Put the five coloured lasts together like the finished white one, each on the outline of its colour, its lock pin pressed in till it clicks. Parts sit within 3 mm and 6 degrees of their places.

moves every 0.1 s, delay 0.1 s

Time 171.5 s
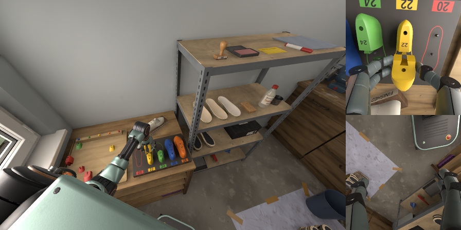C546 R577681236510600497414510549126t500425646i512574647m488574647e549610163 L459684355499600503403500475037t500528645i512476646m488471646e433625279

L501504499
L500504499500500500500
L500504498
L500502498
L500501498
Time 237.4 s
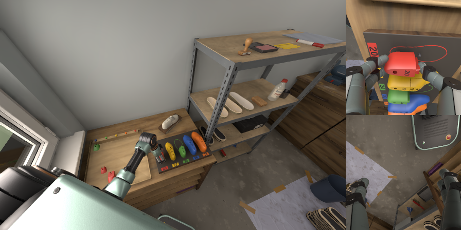C546 R577681236510600497414510549126t500425646i512574647m488574647e549610163 L481690346523597508468500595051t500534645i512465647m488467646e440628267

L500504500
L500505499
L500505499
L500505499
L500506499
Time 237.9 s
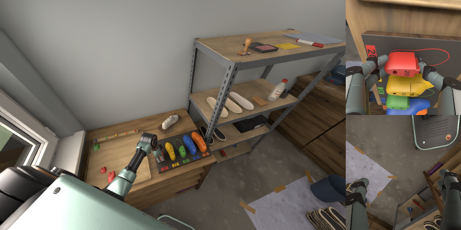C546 R577681236510600497414510549126t500425646i512574647m488574647e549610163 L481693346521598506467501594051t500534645i512465647m488467646e441628268

L500505499
L500503499
L500501499
hold
hold
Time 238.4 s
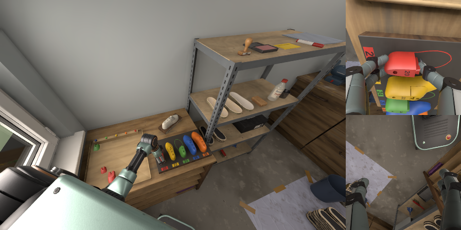C546 R577681237510600497414510549126t500425646i512574647m488574647e549610163 L481695346521598506467501595051t500534645i512465647m488467646e441628269

L500499500
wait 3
Lt500485497i500513498m500512498
L500500499t500495499i500505499m500504499
Lt500501500i500499500m500499500
Lt500502500i500498500m500498500
Lt500503500i500497500m500497500
Lt500504500i500496500m500496500
Lt500505500i500495500m500494500
Li500497500m500496500
